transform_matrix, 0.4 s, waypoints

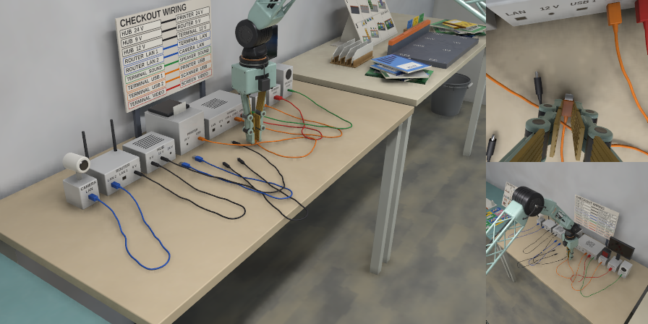R 912 8 833, 0 0 -100, -27 -96 0, 15. Base. Camera -14 1279 1567, 54 -70 -47, -80 -60 -1
matrix: 0.963 -0.268 -0.002 0.912 -0.268 -0.963 0.000 0.008 -0.002 0.000 -1.000 0.833; gripper: 0.015
base: 0.000 0.000 0.000

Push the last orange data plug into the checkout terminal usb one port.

matrix: 0.989 -0.151 -0.002 0.953 -0.151 -0.989 0.000 -0.012 -0.002 0.000 -1.000 0.873; gripper: 0.000
